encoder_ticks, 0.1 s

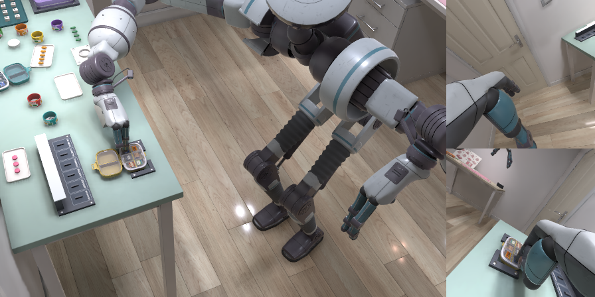R joints 113 70 -86 113 123 -41 -51, 670 -203 833, 10 30 -95, 28 91 32, 0, tips 29 54 100, 26 60 154, 8 54 93. L joints -10 71 92 132 94 -98 24, 420 511 1088, 0 0 -100, -100 0 0, 119, tips 21 14 152, 30 -130 154, 6 -130 154. Torso joints 285. Base. Camera 1146 823 2066, -44 -50 -74, -79 62 4
3339,2849,1072,3329,3448,1587,1468,0,29,54,100,26,60,154,8,54,93,1930,2860,3096,3553,3119,936,2319,119,21,14,152,30,-130,154,6,-130,154,285,0,0,2048

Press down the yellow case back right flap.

3346,2860,1076,3353,3434,1586,1494,0,29,55,99,25,60,154,8,54,93,1930,2859,3097,3553,3120,936,2319,119,21,14,152,30,-130,154,6,-130,154,285,0,0,2048
